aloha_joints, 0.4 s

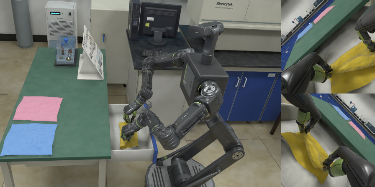R joints 54 41 -93 117 16 -67 77, 404 -87 731, 0 1 -100, 97 26 0, 0, tips 16 36 125, 25 49 125, 8 52 126, -10 43 56, -22 42 51. L joints 63 34 -101 112 19 -71 91, 432 76 732, 1 -1 -100, -99 10 -1, 0, tips 10 -38 125, 22 -47 125, 6 -52 125, -10 -43 56, -22 -42 51. Torso joints 382. Base. Camera 626 1368 1918, -16 -82 -55, -99 13 9
[1.095, 0.597, -1.767, 1.953, 0.329, -1.238, 1.580, 0.00, 0.010, -0.038, 0.125, 0.022, -0.047, 0.125, 0.006, -0.052, 0.125, -0.010, -0.043, 0.056, -0.022, -0.042, 0.051, 0.934, 0.707, -1.619, 2.047, 0.283, -1.177, 1.338, 0.00, 0.016, 0.036, 0.125, 0.025, 0.049, 0.125, 0.008, 0.052, 0.126, -0.010, 0.043, 0.056, -0.022, 0.042, 0.051, 0.382, 0.000, 0.000, 0.000]

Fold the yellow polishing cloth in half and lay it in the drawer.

[1.108, 0.610, -1.767, 1.974, 0.341, -1.228, 1.554, 0.00, 0.018, -0.071, 0.110, 0.019, -0.033, 0.118, 0.005, -0.037, 0.117, -0.010, -0.044, 0.056, -0.021, -0.041, 0.052, 0.953, 0.713, -1.609, 2.056, 0.320, -1.186, 1.322, 0.00, 0.018, 0.069, 0.110, 0.019, 0.034, 0.119, 0.004, 0.036, 0.117, -0.010, 0.043, 0.055, -0.022, 0.042, 0.051, 0.382, 0.000, 0.000, 0.000]
